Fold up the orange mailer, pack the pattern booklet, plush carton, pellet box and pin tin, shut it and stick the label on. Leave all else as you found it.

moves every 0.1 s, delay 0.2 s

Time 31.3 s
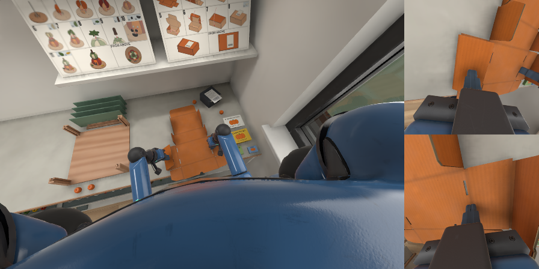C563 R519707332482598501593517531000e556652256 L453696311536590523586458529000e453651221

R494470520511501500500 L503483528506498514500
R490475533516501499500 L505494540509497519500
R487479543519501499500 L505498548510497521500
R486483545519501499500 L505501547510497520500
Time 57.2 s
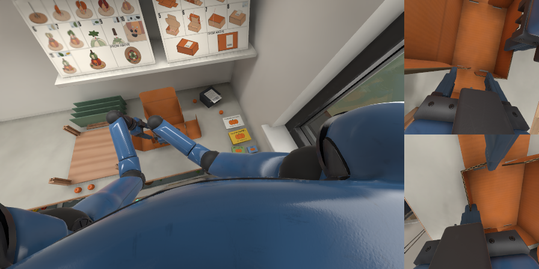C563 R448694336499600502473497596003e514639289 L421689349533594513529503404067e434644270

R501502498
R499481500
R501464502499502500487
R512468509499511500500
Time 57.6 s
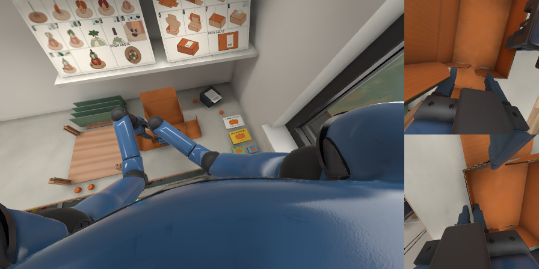C563 R449693334500600501474499596013e515639289 L421689349525596511528503404067e435645269

R524482518500521501500
R535490525500525501500
R542493528500526502500
R545495529500527503500
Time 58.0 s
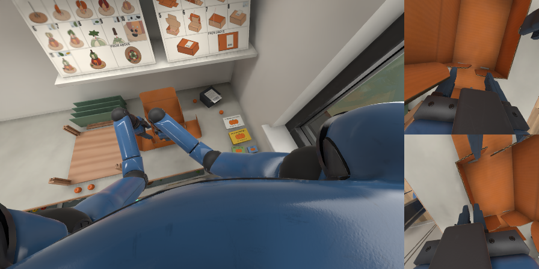C563 R457681339498600501495499600002e520641290 L422689349525596511529504404066e436645269

R545497530500528503500
R544499531500529503500
R542502530500529504500
R539505529499530505500
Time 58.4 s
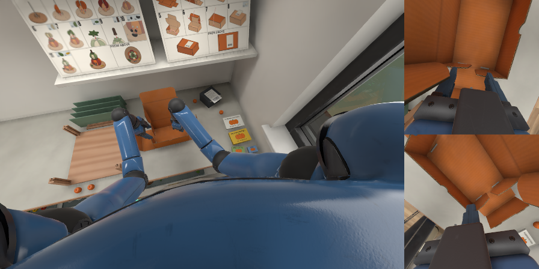C563 R479679353493600503542500591000e530644292 L421689349525596511529504404066e435645269

R537508527498531505500
R533512526498530506500
R528516524498530507500
R521522520497530507500
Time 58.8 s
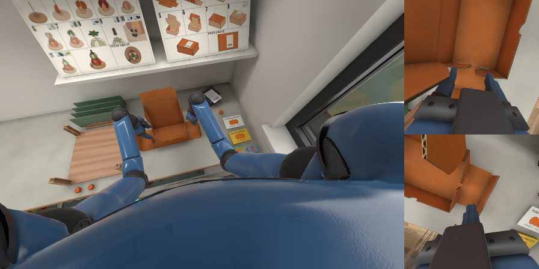C563 R494681364487599505575506566000e538645293 L421689349525596511529504404066e435645269

R515527515497528506500
R507529508498517504500
R500529503
R496531501
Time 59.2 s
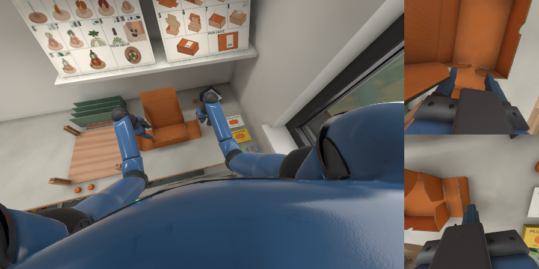C563 R503693371479597508594518528000e542646293 L421689349525596511529504404066e435645269

R495533500
R495526500
R496517500
R498508501
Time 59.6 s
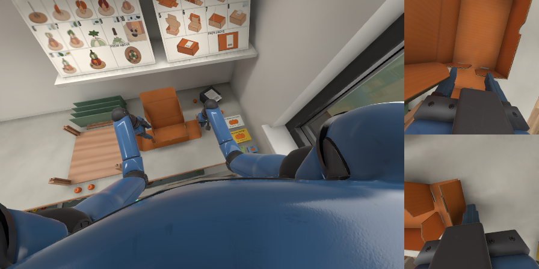C563 R502704371479597508594518528000e542646292 L421689349525596511529504404066e435645269

R499503501
hold
hold
hold
hold
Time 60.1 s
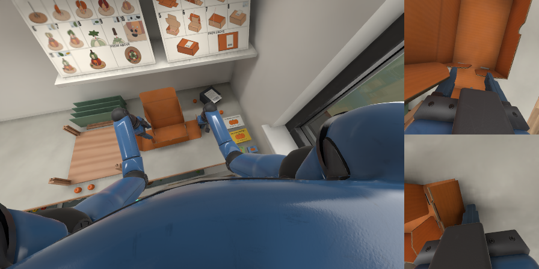C563 R502707371479597508594518528000e542646292 L421689349525596511529504404066e435645269

R498502502
R498502503
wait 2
R495504501502501492500
R492505500504501486500
R490505499503500491500
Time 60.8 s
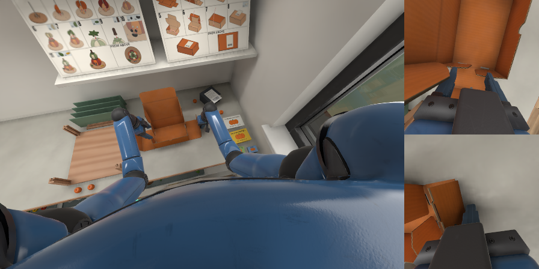C563 R501707371488599511596509527000e540646292 L421689349525596511529504404066e435645269

R489503499
R492499500499500503500
R494494501498500507500
R492487500497500514500
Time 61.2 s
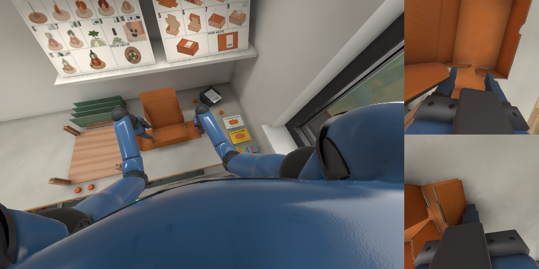C563 R499707370492599512596505527000e538646292 L421689349525596511528504404066e435645269

R488483499497500521500
R484483498497501527500
R480485496496502530500
R477487496493500531500
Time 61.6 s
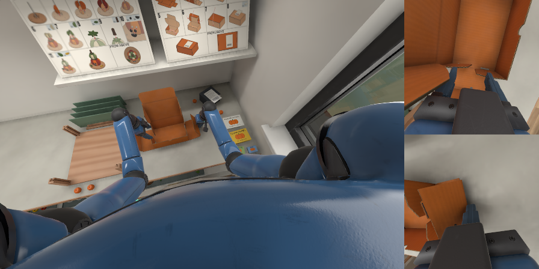C563 R496700370465593508591532526000e543647290 L421689349525596511528504404067e435645269

R475490495490498530500
R476491496490498528500
R480492497491499525500
R482493498492499521500
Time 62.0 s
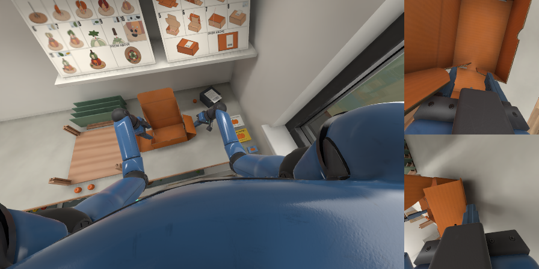C563 R486694367425566495564574519000e546647292 L422689349525596512528504404067e435645269

R483495498494498516500
R489498499497499509500
hold
hold
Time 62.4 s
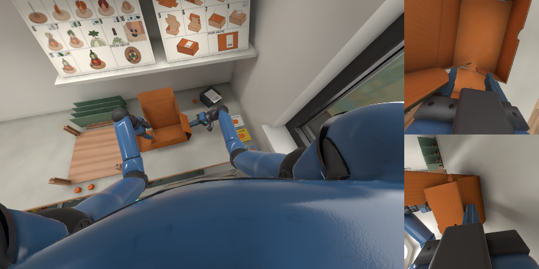C563 R482692365413549489547587514000e547645296 L422689349525596512528504404067e435645269

R499499502500500499520 L498515496
R500496503500499499536 L495515496
R500495503500499499500 L494515495
R498495502500500498540 L494515495
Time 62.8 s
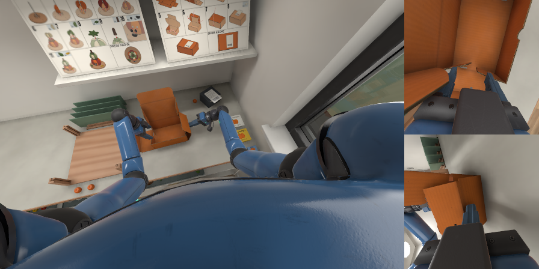C563 R482691366414549489548587514003e546645296 L421689348525596512528504404067e435645269

R492494500501500495533
R485493498503500491523 L499516497
R482495497504501488500
R483499498506503486500
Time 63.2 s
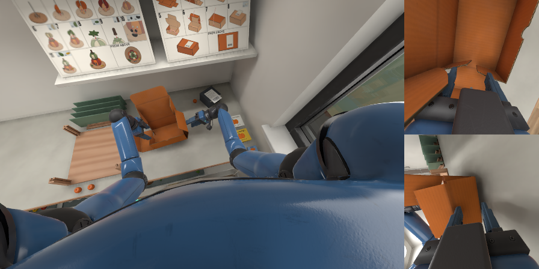C563 R479688365419558491556581517054e546646294 L419689348525596512528505404067e435645269

R485502498509505483500
R486503498512506481495
R485505497513505479500
R485506497513505479500
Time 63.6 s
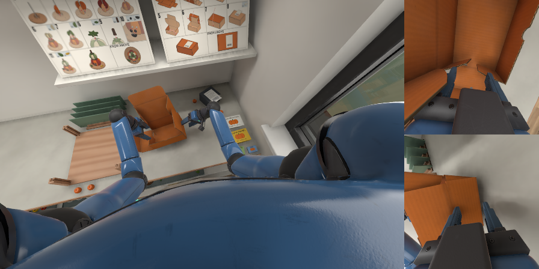C563 R475687364433575504573564522051e542648288 L418689348524596511529504404068e434645269

R487505499509503487500
hold
L503515499
L503515499498500500500
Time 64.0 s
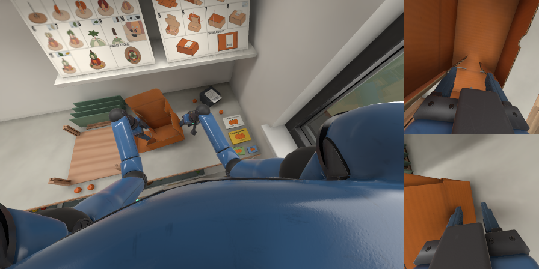C563 R474688363450585517585545526045e541649284 L419689348524596511529503404069e435645269

hold
R492502499500500500500
hold
hold
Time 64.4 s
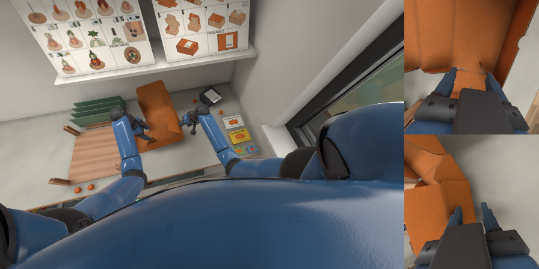C563 R473688363450585518586545526045e540648284 L419690347525597507528500404068e434644270

hold
hold
hold
hold
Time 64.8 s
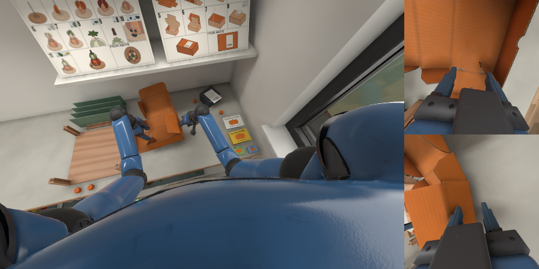C563 R473688363450585518586545526045e540648284 L419690347525597507528500404068e434644270

hold
R498504500
R504506501
R509507503
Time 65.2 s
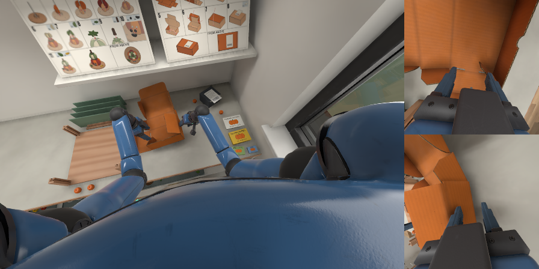C563 R474688364450585518585545526047e541649284 L419690347525597507528500404068e434644270

R513507504
R518507506
R522507507
R524507508
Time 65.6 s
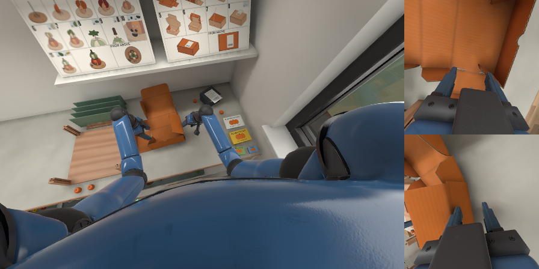C563 R482691365450585517585545526048e543649282 L420690347525596508529500404067e435644270

R525507508
R527505508
R529500509
R525489509
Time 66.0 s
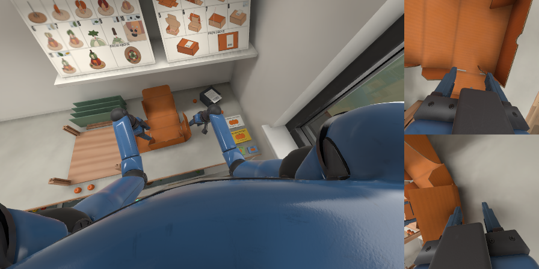C563 R494693369449584517585546526048e546649283 L420690347525596508529500404068e435644269

R519480507
R510485504
hold
hold
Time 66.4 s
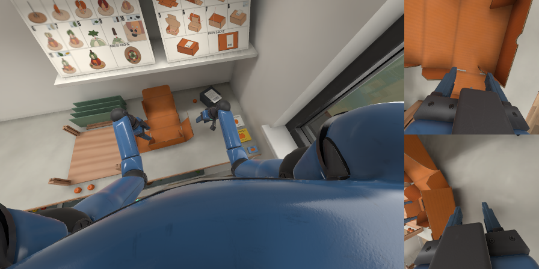C563 R501688371449584517585546526048e548649284 L420690347525596508529501404068e435644269

hold
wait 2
R499499500
hold
hold
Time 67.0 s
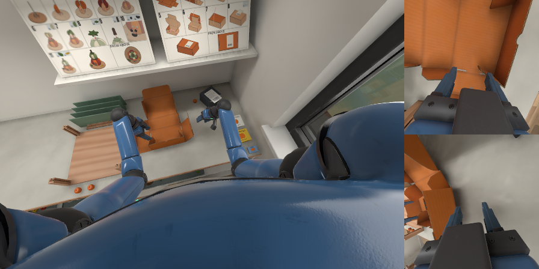C563 R501687371450585517585545526048e548649284 L420690347525596508529501404068e435644269

hold
R492485494502489495478 L496509497
R482470488504478490500 L494509496
R471466482505473488500 L492508495
R462469477506470487500 L491507495
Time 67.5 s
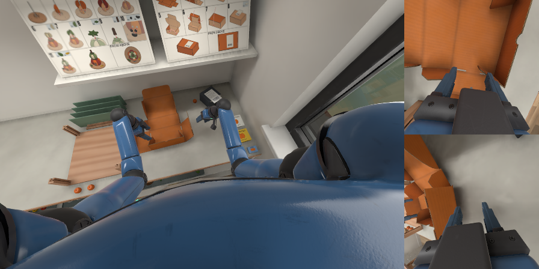C563 R499683369452587514584540537048e546648286 L419690347525596508529501404067e434644269

R457475474506467487500 L491507496
R456483472505467488500 L492506497
R455493472505467489500
R454501472505467489500
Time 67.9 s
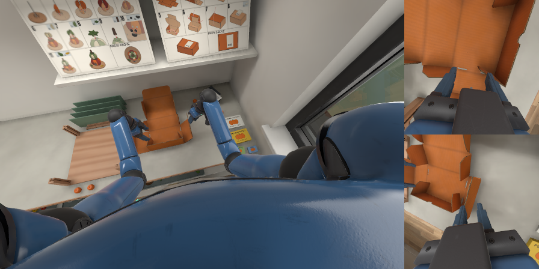C563 R481670357468595502559519579026e536645292 L416690346525596508529500404068e434644269

R452508471504468490500
R451514471504468490500
R453520471504470491500
R455524473504472491500
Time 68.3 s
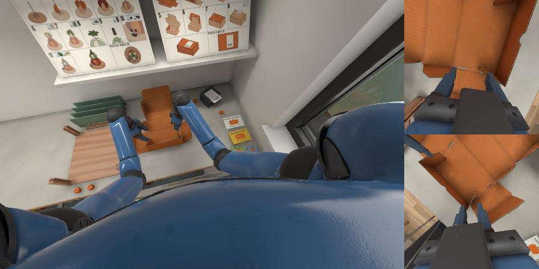C563 R460673344484599497515506599026e522641292 L416690346525596508529500404068e433644269

R462527477504474491500
R471530482503477492500
R484535490502486496500
R495536498501496499488
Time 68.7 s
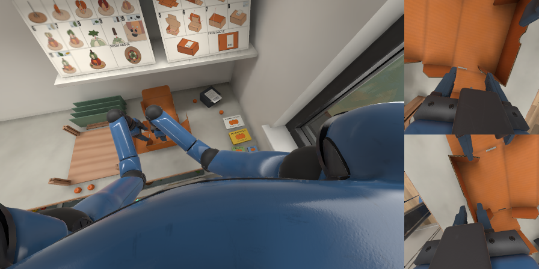C563 R443685333499600499475501597026e510636290 L416690346525596508529500404068e434644269

R500524501
R500508501
R499501501500500501500
hold
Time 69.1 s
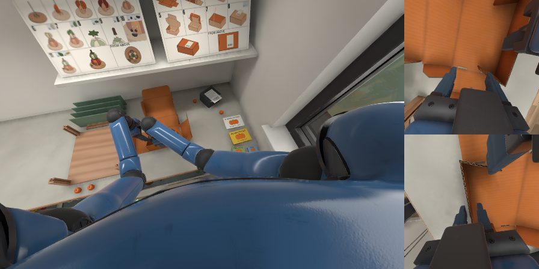C563 R442695332501600500471500596025e509635289 L416690346525596508529500404069e434644269

hold
R500500500500500500486
R500501500
R499502501
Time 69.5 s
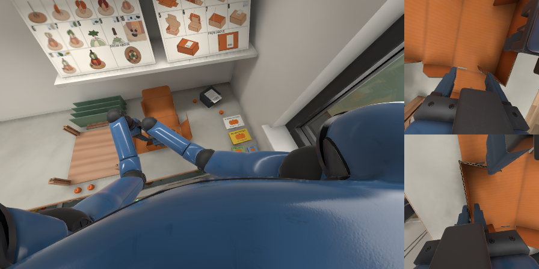C563 R442695332500600500471500596008e510636289 L416690346525596508529501404068e434644269

hold
hold
L498492499501501501518
R499502501 L498480499
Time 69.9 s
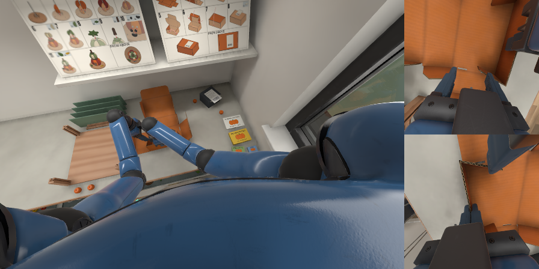C563 R442695332500600500471500596006e509636289 L416690346525596509529501404068e433644269

L499483500
R502503500 L500493501
R507503501501501500500 L502494508501500502500
R513503502 L503491517502500503500
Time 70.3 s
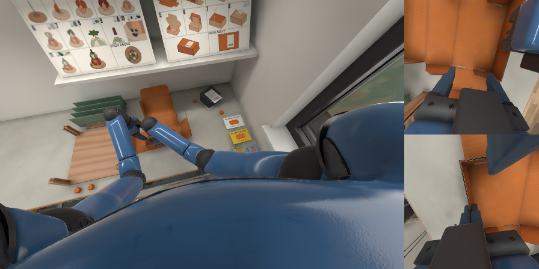C563 R442695332500600500471500596006e510636289 L416684345524597509529502404086e434644269

R518503503501501500500 L504492524503500504500
R522503504502502500500 L505495529503499505500
R521503504 L506497532503500506500
R518503503501502499500 L506498532503500506500
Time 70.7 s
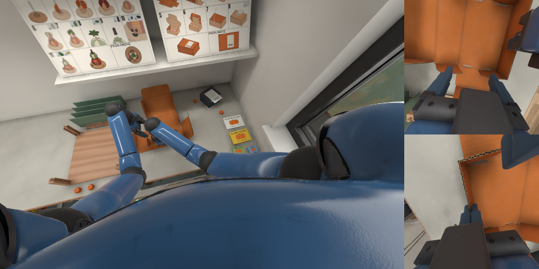C563 R449695333498600503472496596006e516640287 L418681355518598513529507404086e435641275

R512504502501502499500 L505502528503500505500
R507505501 L503506521502500504500
R504509500 L501513512497500502500
R503513500 L500519504492501499500
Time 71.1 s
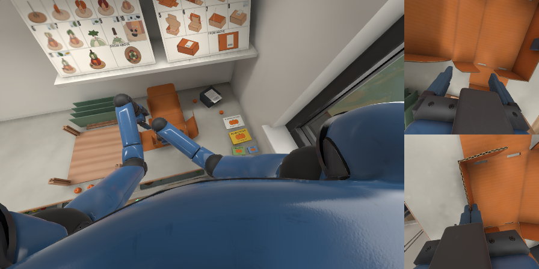C563 R453695335498600505474494596006e519642285 L419682366511598516528512405086e435638282

R503514500 L499521500491501497500
L499518500492501497500
L499511501495501499500
hold
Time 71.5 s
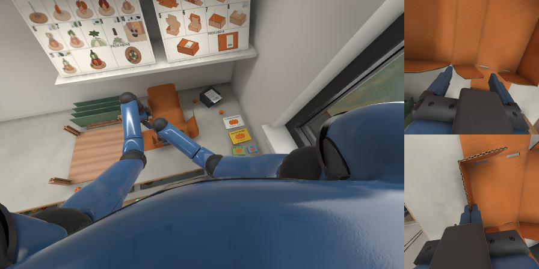C563 R453695336497600506474493596006e519642286 L419689368513599505527501404086e433633290

hold
hold
hold
hold
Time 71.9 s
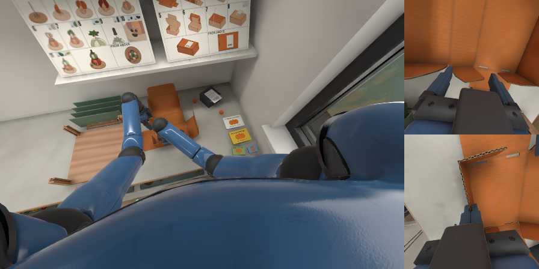C563 R453695336497600506474494596006e519642286 L419691368513599502526499403086e433632291

L499502503
hold
hold
hold
L496501501
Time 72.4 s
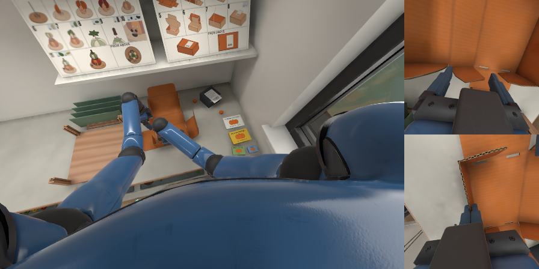C563 R453695335497600506474494596006e519642286 L419691368513599502526499403086e433632291

L494501499499499499500
L497501496
L500501493500499500500
L502499489501500499500
R503514501 L504497485500500496500
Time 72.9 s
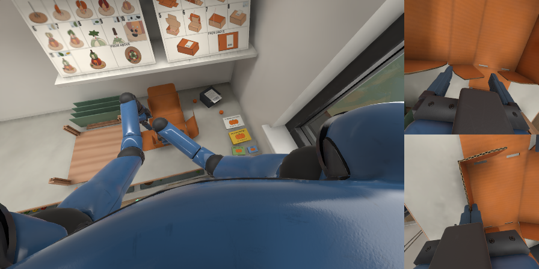C563 R453695335497600506474494596006e519642286 L418690366514599503527499404087e433633289

R503514502 L505499482500500494500
R503514503498501498500 L505502481500500493500
R503514503 L505504480500500493500
R503514503 L505507480499500492493
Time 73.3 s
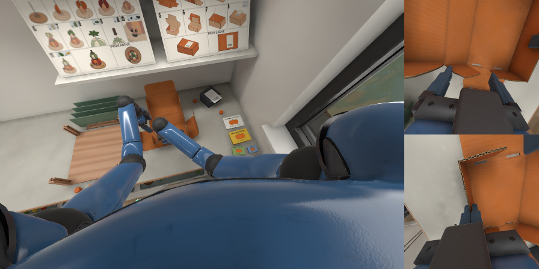C563 R453695336497600505474495596006e519642287 L420688359521598506527501404087e433639281

R503514503499500498500 L505510482500500491500
L505512485501500490484
R503514503 L504514490501500491500
L502514495501499493489
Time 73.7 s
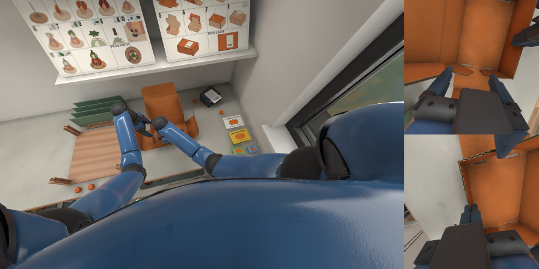C563 R453695337497600504474495596006e518641288 L422688352532594512527503404080e433643272

L501515496500499496500
L502517496
L502517496
hold
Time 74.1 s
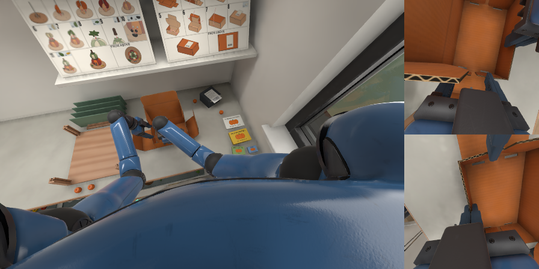C563 R452695337497600504474495596006e518641288 L423689350539591515529504404066e433644270

hold
R504508500499500497511
R504503500
R503502501
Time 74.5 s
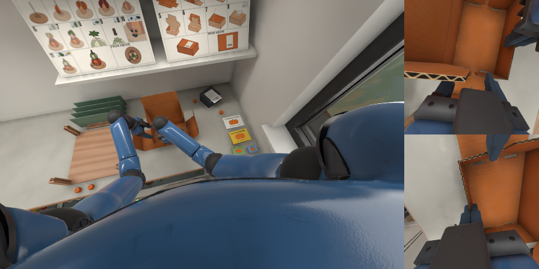C563 R452695337497600504474495596006e518641288 L423689350539591514529503404067e433644270

R500497502
R499480502 L502517496498501501500
R500465502500502501539
R509466508500512504500
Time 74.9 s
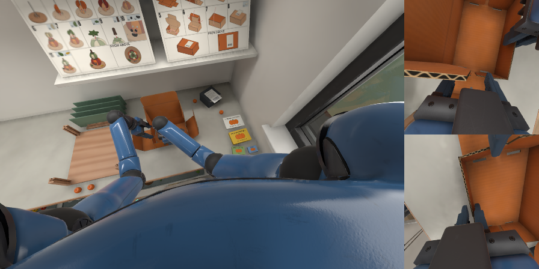C563 R454694336499600504474496596017e518641288 L423689350539591515529503404066e433644270

R520475515501524508500
R531480521501529510500
R538481524500530511500
R541483526499530511500
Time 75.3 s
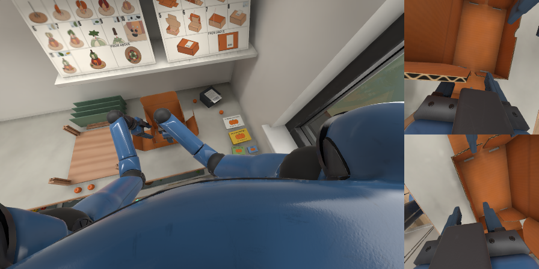C563 R460679340491599507499493600056e525644287 L423689350539591515528503404066e433644270

R542486527498530511500
R542489527497529512500
R541492527497529512500
R541497528496529512500
